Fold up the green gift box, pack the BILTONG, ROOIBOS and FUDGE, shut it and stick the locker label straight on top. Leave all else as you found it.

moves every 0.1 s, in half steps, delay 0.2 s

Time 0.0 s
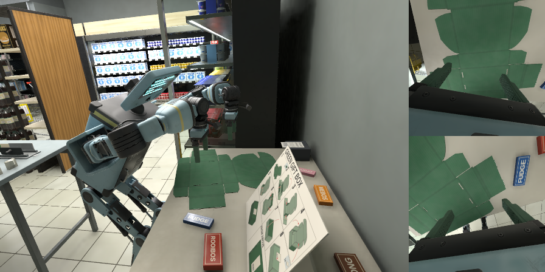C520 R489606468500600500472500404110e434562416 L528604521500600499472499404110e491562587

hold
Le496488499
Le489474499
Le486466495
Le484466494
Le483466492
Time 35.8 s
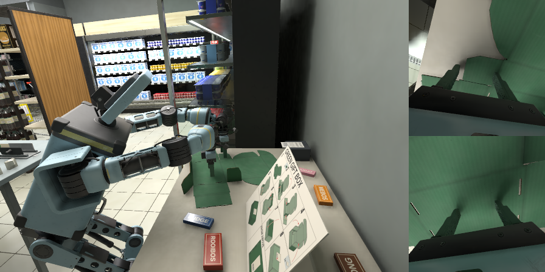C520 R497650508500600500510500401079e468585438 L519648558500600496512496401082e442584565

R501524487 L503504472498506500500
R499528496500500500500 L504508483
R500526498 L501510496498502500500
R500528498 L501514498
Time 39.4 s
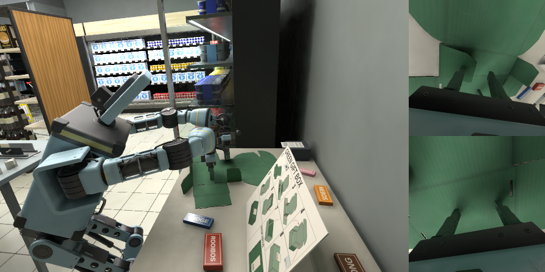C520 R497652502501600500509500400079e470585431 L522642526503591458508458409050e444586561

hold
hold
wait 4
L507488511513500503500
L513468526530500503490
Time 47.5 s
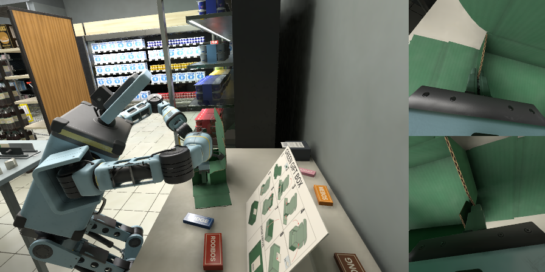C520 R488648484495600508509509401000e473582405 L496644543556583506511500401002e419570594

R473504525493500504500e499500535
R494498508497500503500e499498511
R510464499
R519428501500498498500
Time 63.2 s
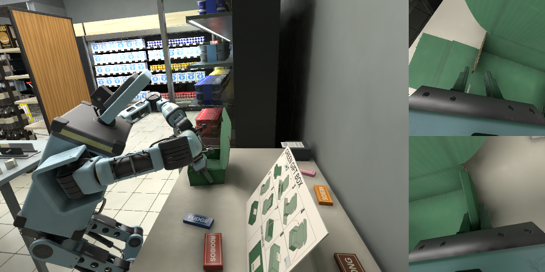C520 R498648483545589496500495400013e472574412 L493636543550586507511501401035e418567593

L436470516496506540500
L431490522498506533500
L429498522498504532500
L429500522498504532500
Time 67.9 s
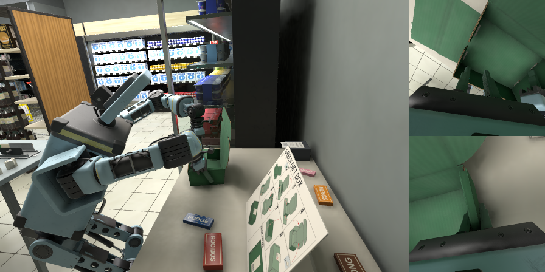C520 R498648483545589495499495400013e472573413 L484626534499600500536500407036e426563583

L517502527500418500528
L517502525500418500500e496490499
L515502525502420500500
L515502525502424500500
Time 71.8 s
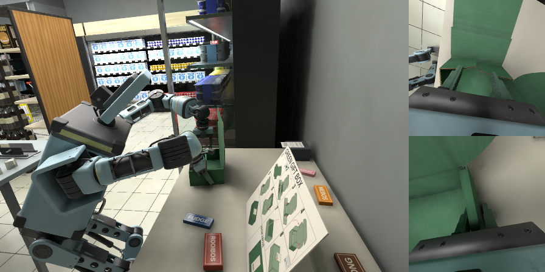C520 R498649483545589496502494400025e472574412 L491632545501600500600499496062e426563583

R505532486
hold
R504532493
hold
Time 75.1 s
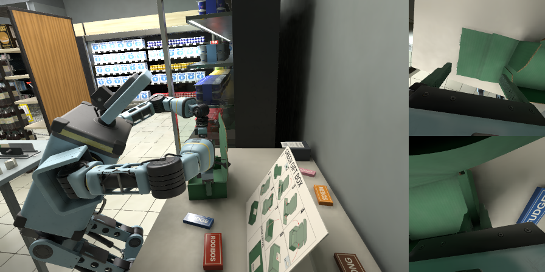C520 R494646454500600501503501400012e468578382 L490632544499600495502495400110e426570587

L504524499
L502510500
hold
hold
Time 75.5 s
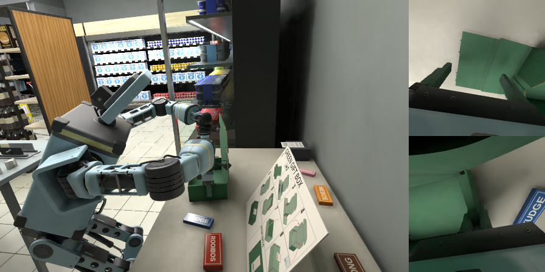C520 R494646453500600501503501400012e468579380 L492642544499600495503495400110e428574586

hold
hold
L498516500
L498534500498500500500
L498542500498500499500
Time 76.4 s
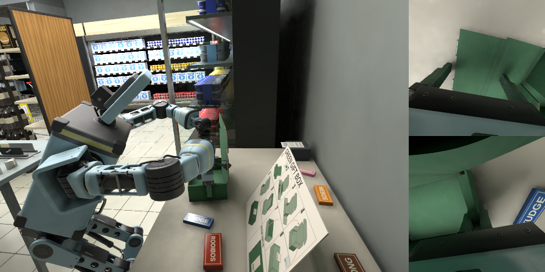C520 R494646452500600501503501400012e468579380 L492650544501600495503495400110e428578587

L502472475
L502460475
L501458471
R498512509504500501500 L501458465e505476486
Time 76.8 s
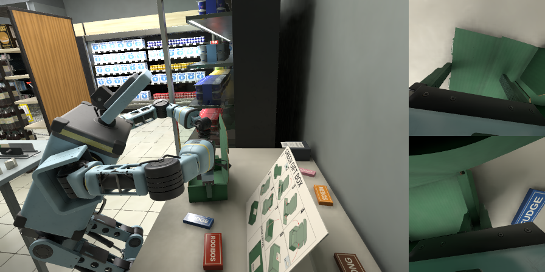C520 R494646451500600499502499400012e467578380 L492646541500600496503496400110e430577585

L502468468
L501504506
L499540544
L499558544
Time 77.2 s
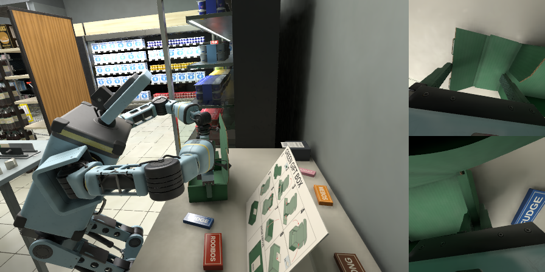C520 R494646451500600499502499400012e468579380 L492638537500600497503497400110e430572583

L500554516
L501532487
L503506472
L503478470
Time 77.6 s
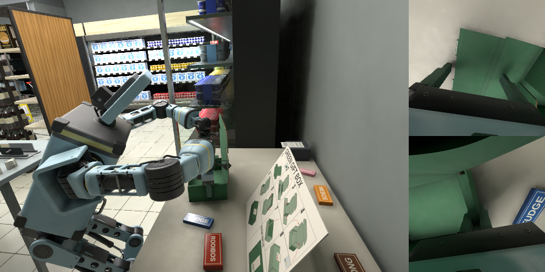C520 R494646452500600500502500400012e467579380 L492650544500600494503494400110e428578587

L503454470496500501500e501472489
Re503500503 L503438454484500500500
L503436439471500499500
L503448431463502499500
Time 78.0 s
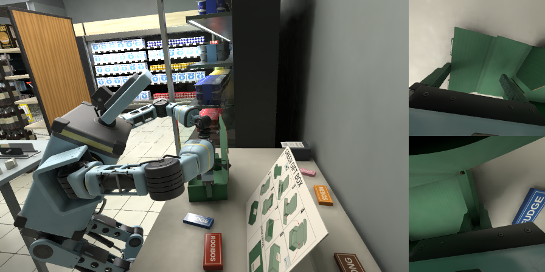C520 R494646452500600499502499400012e468579380 L492643539500600494504494400110e429576585

L503466431461502500500
L504480435458500498500
L503492439461498500500
L502510444471500499500
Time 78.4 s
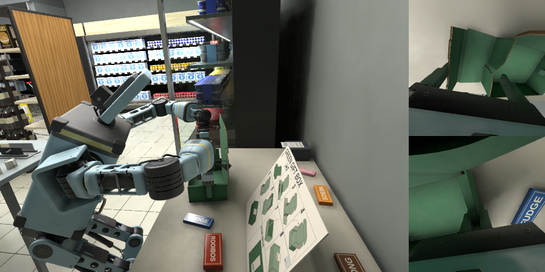C520 R494646451500600499502499400012e467578380 L492632526501595470503470405110e429575585

L502524450483500498500
L502536460492500500500
L502536475498500500500
L500508502513500501500
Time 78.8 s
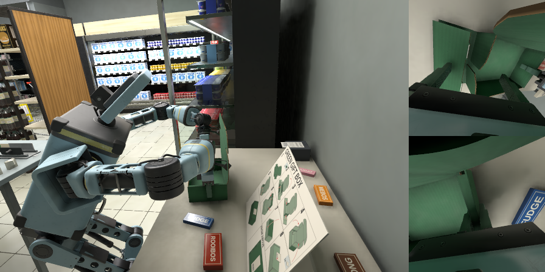C520 R494646452500600500502500400012e467578380 L493635514502589454502454411110e430581585

Re504506501 L501482527527500501500e506456484
L500492541535500501500e504452483
L499520546535500501500
L499544546533500502500
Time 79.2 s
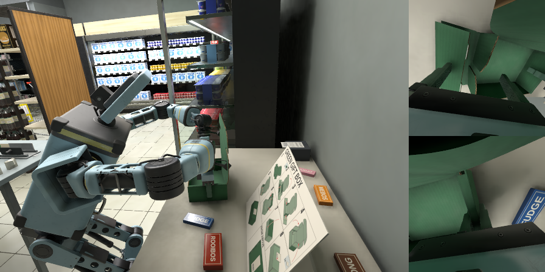C520 R494646452500600500502500400012e467578380 L493636516501594467503467406110e432578582

L502552539531500500500
L500554525523500500500
L501550512512500499500
L501532506
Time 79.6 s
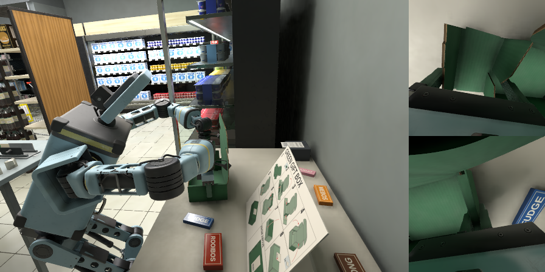C520 R494646452500600500502500400012e467578380 L492645525500600490503490401110e434575579

hold
L500508502500500502500
hold
hold
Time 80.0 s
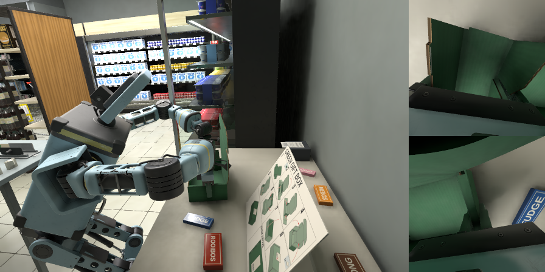C520 R494646452500600500502500400012e467578380 L492650526501600495503495400110e435577577

L500506485
L501504471
L500492469
L502478483
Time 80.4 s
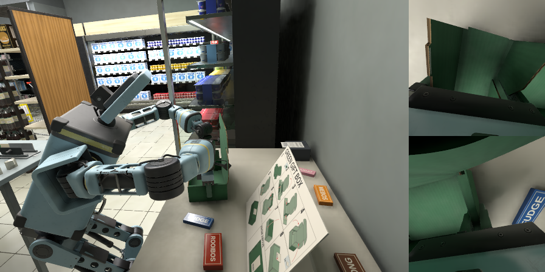C520 R494646452500600500502500400012e467578380 L492650525500600496503496400110e436577576

L502462483e497478497
L500456477492500500500e497478497
L502450468479500499500e490488511
L502450460465502499500
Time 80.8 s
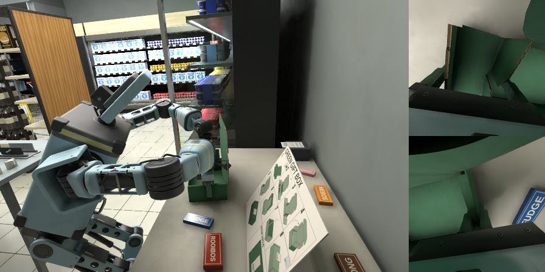C520 R494646452500600500502500400012e467578381 L492645522500600496504496400110e436575574

L503452454458502498500
L502462450454500499500
L501470446452500500500
L501478448452502500500
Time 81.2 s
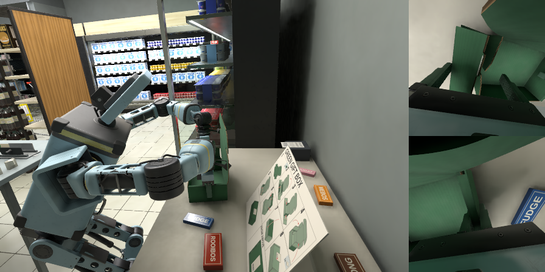C520 R494646451500600498502498400012e467578380 L493633517501597476503475403110e434573578

L503478462452500498500
R500512506 L502472477454498497500
L502476483456500499500e484540527
L501482487459500500490e482536525
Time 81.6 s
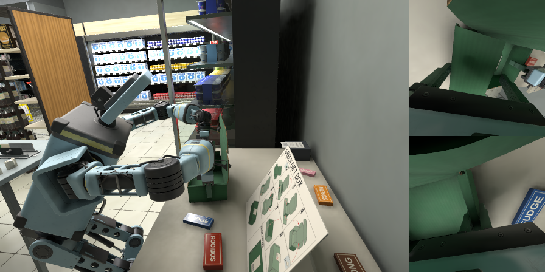C520 R494646451500600500502500400012e467578380 L493627508502584446502446416110e431580583

L500496502471500501500e485532520
L501512512485500500460
L500522516498500500460
L501522514506500500471
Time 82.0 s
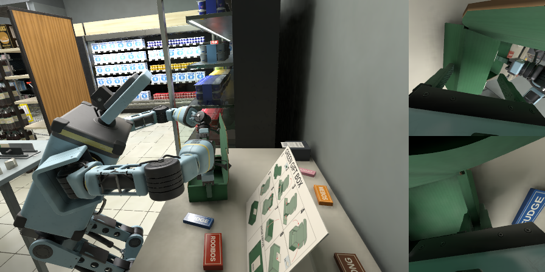C520 R494646452500600500502500400012e467578380 L493625508502569428502428431094e427587589

L500516508
hold
hold
hold
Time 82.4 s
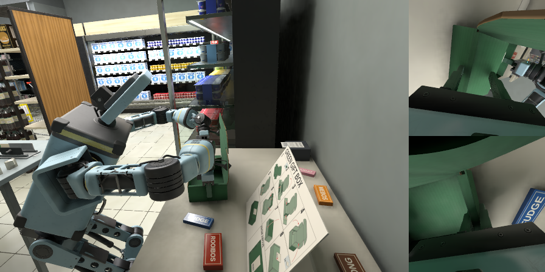C520 R494646452500600500502500400012e467578380 L493628510502571429502429429058e426589590

L508512498521494495495
L514522497540488488490
L516524498543488483500
L517530502541490481490
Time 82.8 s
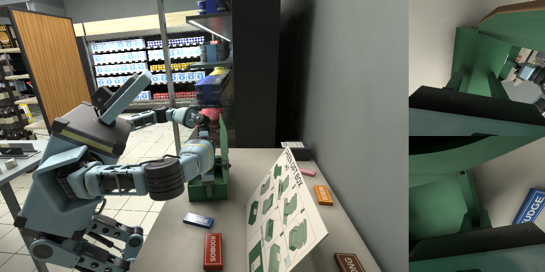C520 R494646452500600500502500400012e467578380 L493630510506578437502437422048e427587589

L516534506534490481500
L516536504531492482489e511462477
L517534508532492480500e514464472
L516534506534494479490
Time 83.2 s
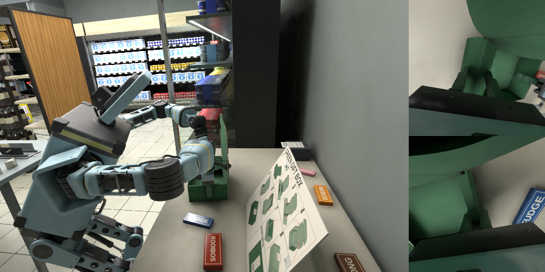C520 R494646452500600500502500400012e467578380 L496636511522590463502462408033e430578585

L515532511536496480500
L517534508538496480492
L515532511530496480500
L511532510520498482500
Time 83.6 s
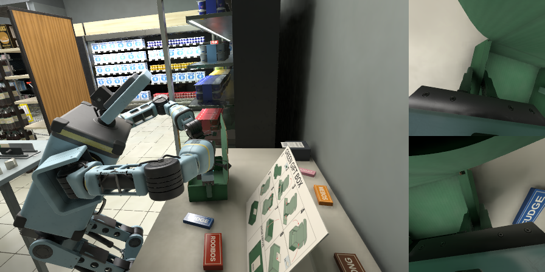C520 R494646452500600500501500400012e467578380 L499640513535592485502483401020e433570578

L508532508514500490500
L504528507512500497500
L502528508508498500500
L502534508508498500500
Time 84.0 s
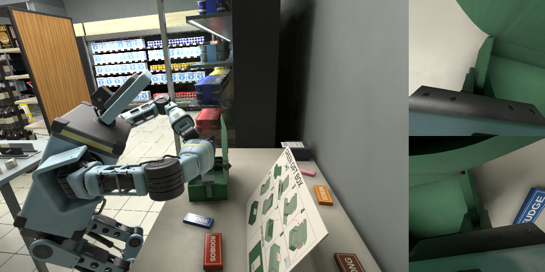C520 R494646452500600501501501400012e467578380 L501645514547588502502501400013e436568573

L501538510506498500500
L502538508504498501512
L501538512506498499500
L502534518508500498522
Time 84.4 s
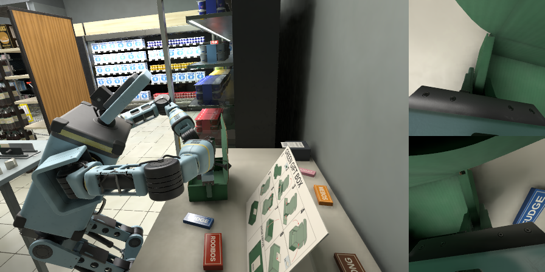C520 R494646452500600501501501400012e468578381 L501647514546588505502505400015e437569571

L502534518508500498500
L502534518507500496500
hold
hold
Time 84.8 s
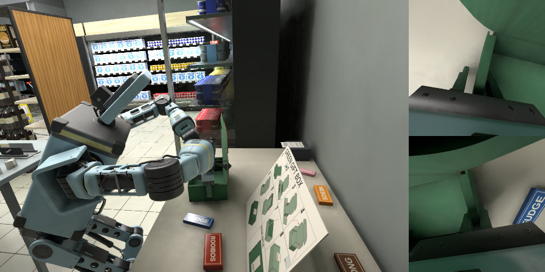C520 R494646452500600501501501400012e468579381 L500648516545589509502509400036e437569570

hold
L504516501490500494497
L504502493480498493500e488504526
L505500495484500494500
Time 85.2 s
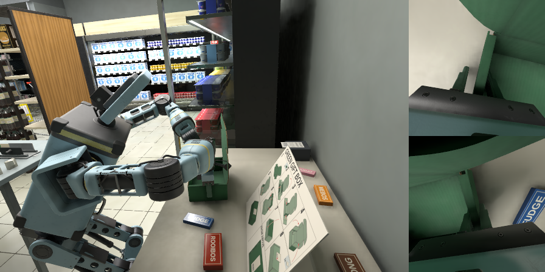C520 R494646452500600501501501400012e468578381 L500648516544589509502509400035e437568569

L504502499493500496500
hold
hold
hold
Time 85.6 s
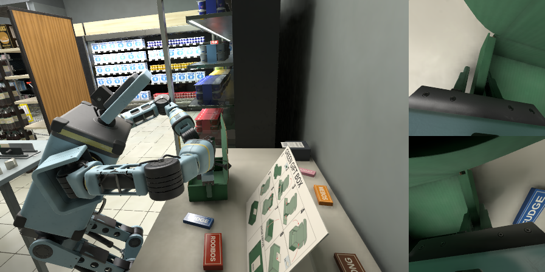C520 R494646452500600501501501400012e467578380 L501647515546589502503500400033e436569572

hold
R499512502500498500517
hold
hold
R501502504500498500500
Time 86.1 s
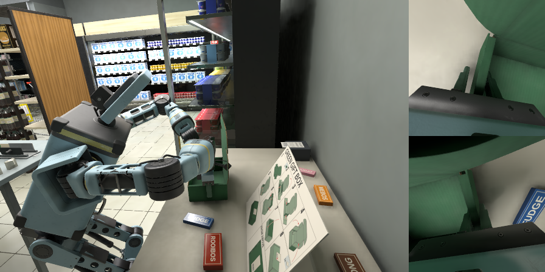C520 R494646452500600500501500400013e467578380 L501647514547588501503500400033e436569572

R499478502 L499498502500500498492
R494440501 L494488501
R490410501 L488462501500500506500
R485404500e486450493 L484430500499500519500
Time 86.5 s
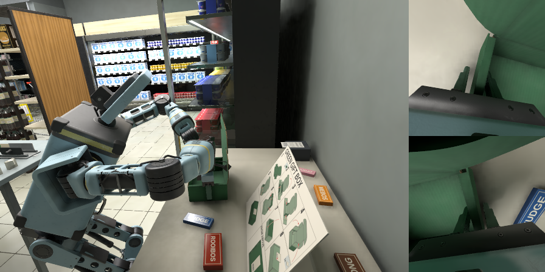C520 R494646452500600500502500400029e468578381 L501647515547588501503500400032e436568573

R479412491505510503540e481456480 L482414501499500527500
R469426477513530509540e472474454 L481412499500500531500
R462436464520546514540 L485408498500500525500
R461438460522550513540 L493404498
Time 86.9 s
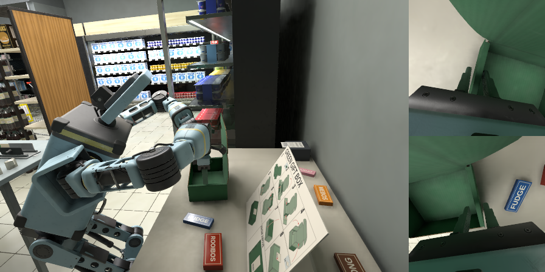C520 R491626452500600502499502400029e464569378 L497634515536593501503500400025e433562573

R465436459520548514538 L498400500
R473434457520548515500 L500400502e483458490
R488436453522548515500 L502400500e489468488
R510442450520548514500 L501402498e498486490
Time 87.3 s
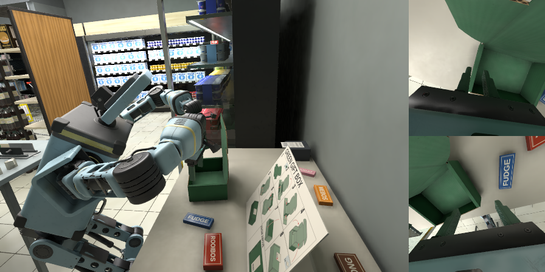C520 R483612443494598518464515408086e456567363 L495613515526596501503500400025e430555572

R533448450520548514500 L500404500e503494489
R550454454520548514500 L500402502e499484482
R560462458520548514500 L502402500e495470472
R564468459522548513500 L502402500e493464465
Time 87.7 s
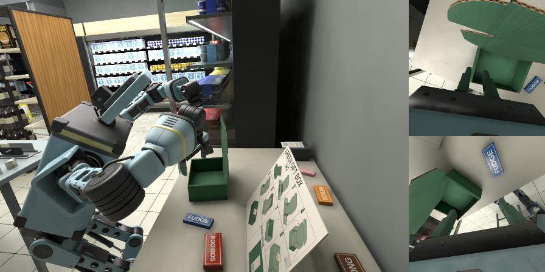C520 R484598433494593536431522431095e446568351 L495590515526597501503500400025e429550570

R566468459522550513500 L500402500e492462461
R566470459520550514500 L500402500e493464454
R566468461520548514500 L500424500500500500500e495472462
R566468459522548513500 L500466500e497486480
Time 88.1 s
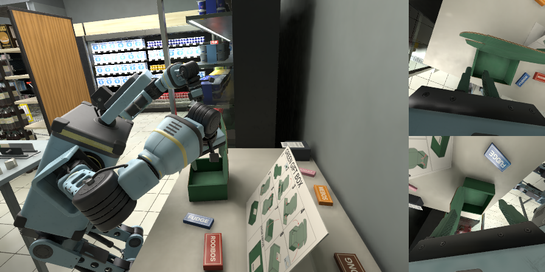C520 R498590423501586552409522466095e443570348 L495568515526597501503500400025e427543562

R566468461521548511500
R566468461519548512500 L502502501
R566468461517544512500
R566468461515534509500
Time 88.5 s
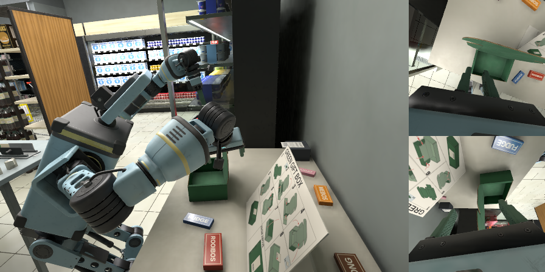C520 R513583414514577562401514505095e442570347 L495558514526597501503500400025e426539557

R550476469507520504500e513484517
R523490486502508501500
hold
hold
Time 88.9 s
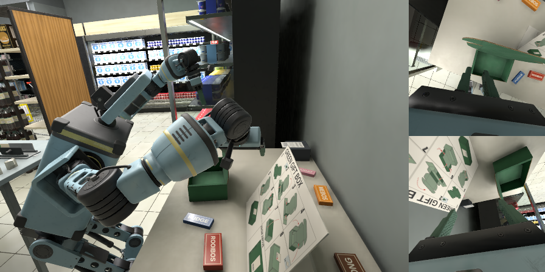C520 R526577406525572565405505531095e445568350 L495558514526597501503500400025e426539557

hold
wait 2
R498500500
hold
hold
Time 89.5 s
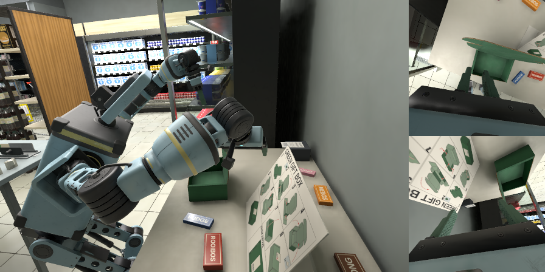C520 R527576406526572565405505532095e445567350 L495558515526597501503500400025e426539557

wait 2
B501497501
B503492502
R501500498 B505488503
B506484504
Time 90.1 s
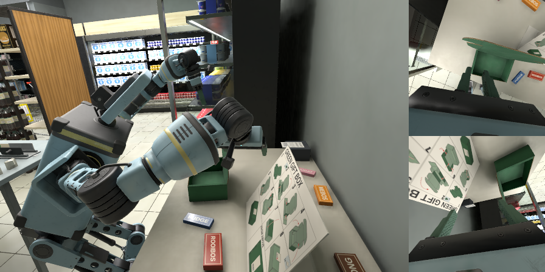C520 R527576406526572565405505531095e445567350 L495558515526597500503500400025e427539557

B507480504
B508477505
B509475506
B510472507
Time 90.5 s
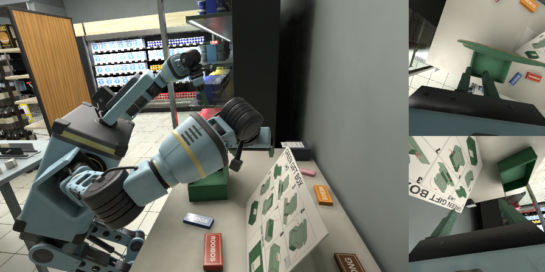C520 R531576403525572565405505531095e450567345 L498558511526597501504500400025e429539552

B511469507
B512467507
B513465507
B514464508
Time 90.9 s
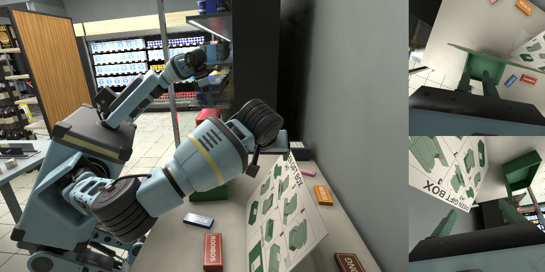C520 R540576394523572565404505528095e459567336 L504558502526597501506500400025e434539542

B514463509
B514462509
B514462508
B514463508
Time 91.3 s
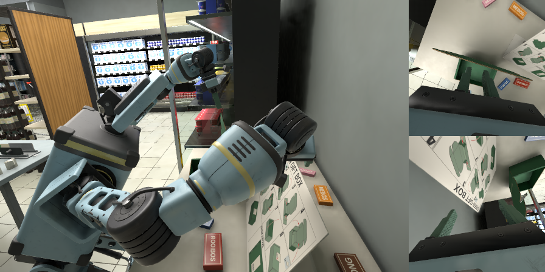C520 R550576384522572566404505526095e472567324 L513558491526597502508500400025e442539529

B513464508
B513465508
B512467508
B511469507
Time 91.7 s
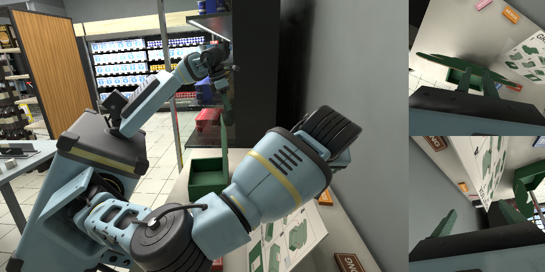C520 R562576374520572567403505524095e484567312 L521558479526597503511500401025e449539516

B511471507
B510474506
B508477505
B507480504
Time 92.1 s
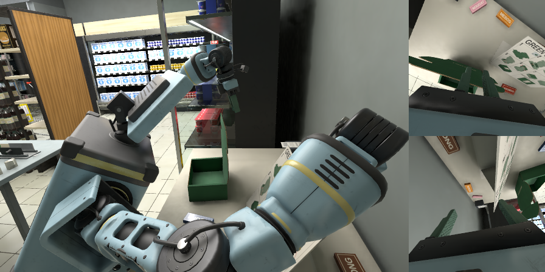C520 R572576366519572567402505521095e496567302 L529558470526597503513500401025e456539506

B506483504
B505487503
B503491502
B502496501
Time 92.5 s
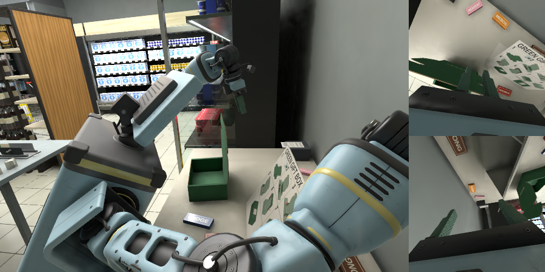C520 R578576360518572567402505520095e503567296 L534558464526597504515500401025e460539499

hold
hold
hold
hold
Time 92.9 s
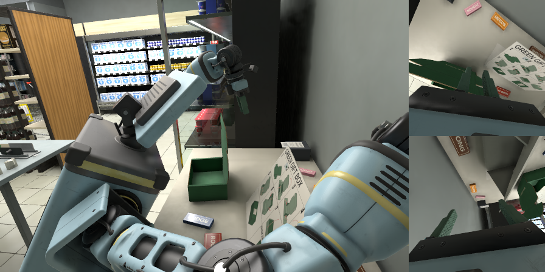C520 R580576359517572567402505520095e505567294 L535558463526597504515500401025e462539497

R507538496500500500494
R511576493
R515594492
R513592493
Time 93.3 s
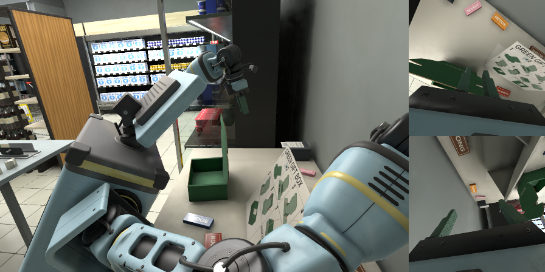C520 R580579359517572567402505520095e505569293 L535558463526597504515500401025e462539497

R511590495
R510590498e498528490
R510590498e498526492
R508590498e501528496
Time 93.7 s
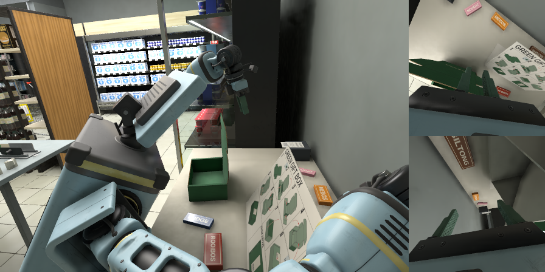C520 R583600358517572567402505519089e505577290 L535558463526597504515500401025e462539497

R508592498e501528498
R510588498e502528501
R510582498e507526504
R508572498e505522505
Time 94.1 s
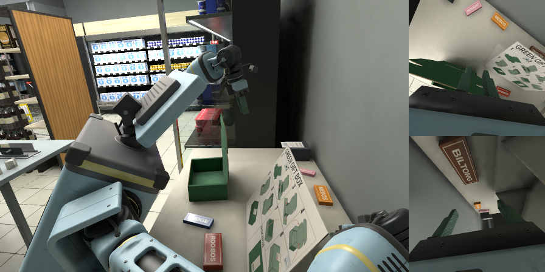C520 R585620357517572567402505519089e505583289 L535559463526597504515500401025e462539497

R504550499
R502524500
R500510500
hold
